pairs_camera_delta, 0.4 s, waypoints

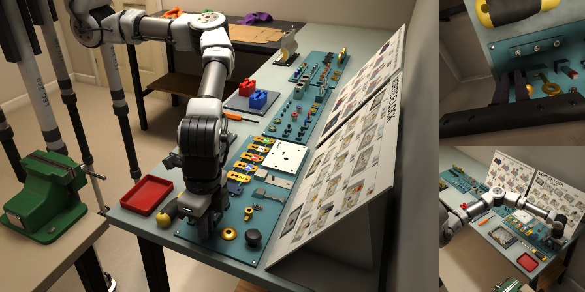R -28 169 666, 2 83 56, 44 -51 74, 12. Camera 529, -2 -83 -56

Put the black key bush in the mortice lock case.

position x=-2 y=-70 z=-27 rotation rx=-0.1 ry=+0.0 rz=-0.1 grip=-12
